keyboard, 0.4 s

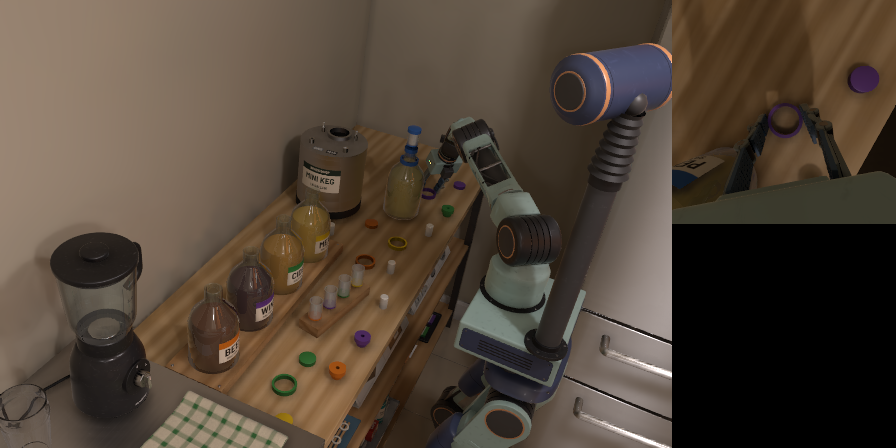R 424 1192 2003, -13 91 38, 96 1 29, 56. Base. Camera 1219, 5 56 82, 100 -9 0

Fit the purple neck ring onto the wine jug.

> d7 r27 s16 q1 x2
